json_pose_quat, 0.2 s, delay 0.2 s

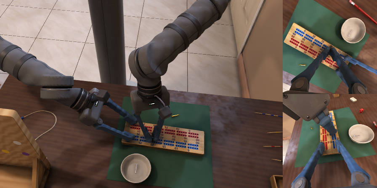R 613 -17 35, 29 72 -63, 93 -37 0, 39. L 653 42 34, 30 1 -95, 0 -100 -1, 3. Camera 1011 -86 715, -60 15 -78, 22 97 2
{"right": {"position": [0.613, -0.017, 0.035], "rotation": [0.240, -0.748, -0.506, -0.355], "gripper": 0.039}, "left": {"position": [0.653, 0.042, 0.034], "rotation": [0.005, -0.988, 0.001, -0.152], "gripper": 0.003}}

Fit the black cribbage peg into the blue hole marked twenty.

{"right": {"position": [0.611, -0.018, 0.024], "rotation": [0.238, -0.751, -0.507, -0.350], "gripper": 0.040}, "left": {"position": [0.654, 0.042, 0.027], "gripper": 0.000}}
